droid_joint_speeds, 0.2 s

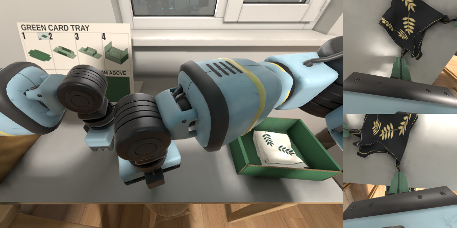R joints 137 6 -94 115 97 -83 89, 357 41 804, 2 0 -100, 32 -95 1, 2. L joints 124 43 -83 121 91 -96 -9, 445 162 801, 0 0 -100, -100 -5 0, 2. Torso joints 251. Base. Head 0 46. Camera 241 0 1152, 70 0 -72, 0 -100 0

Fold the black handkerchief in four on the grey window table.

[-0.02, -0.01, -0.02, 0.02, -0.02, 0.01, 0.03, 1.00, -0.01, 0.01, -0.01, 0.01, -0.02, 0.01, 0.01, 1.00, 0.000, 0.000, 0.000, 0.00, 0.00, 0.00]
